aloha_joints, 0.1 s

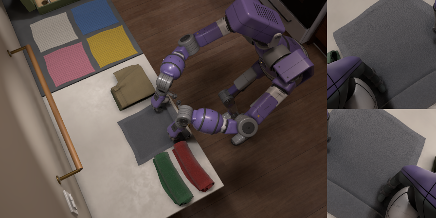R joints 92 15 -53 69 47 -94 41, 594 -64 835, -44 3 -90, 90 0 -44, 38, tips 15 20 124, 21 74 126, 4 72 125, -13 74 122. L joints 93 21 -57 72 52 -92 41, 594 95 835, -44 -3 -90, -90 -1 44, 39, tips 15 -19 124, 21 -74 125, 4 -73 125, -13 -71 122. Torso joints 374. Base. Camera 958 632 2415, -20 -39 -90, -89 46 0
[1.630, 0.363, -0.995, 1.251, 0.909, -1.608, 0.710, 0.40, 0.015, -0.019, 0.124, 0.021, -0.074, 0.125, 0.004, -0.073, 0.125, -0.013, -0.071, 0.122, 1.604, 0.266, -0.929, 1.210, 0.825, -1.646, 0.709, 0.40, 0.015, 0.020, 0.124, 0.021, 0.074, 0.126, 0.004, 0.072, 0.125, -0.013, 0.074, 0.122, 0.374, 0.000, 0.000, 0.000]

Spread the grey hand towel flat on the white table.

[1.578, 0.431, -0.995, 1.421, 0.815, -1.532, 0.788, 0.45, 0.015, -0.018, 0.124, 0.021, -0.076, 0.125, 0.004, -0.076, 0.125, -0.013, -0.076, 0.121, 1.549, 0.331, -0.937, 1.387, 0.732, -1.576, 0.786, 0.45, 0.015, 0.018, 0.124, 0.021, 0.076, 0.125, 0.004, 0.075, 0.126, -0.013, 0.075, 0.121, 0.374, 0.000, 0.000, 0.000]
